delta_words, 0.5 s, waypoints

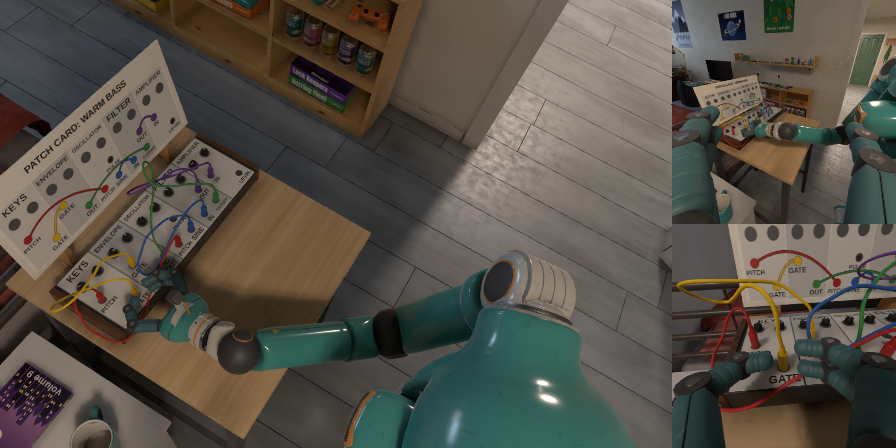R -206 990 394, -81 27 52, 54 -1 84, 20, tips 0 -19 129, 12 17 130, -12 20 131. L -49 721 -17, 5 7 100, 100 2 -5, 126, tips 0 75 145, 12 -74 147, -12 -74 147. Base. Camera 1071, 13 86 49, 99 -15 0

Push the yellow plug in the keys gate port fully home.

R right 61 up 39 near 39 tipnear 2 tipright 2 close 1t500500500i500500500m500497499 L right 0 tipaway 0 B500500500
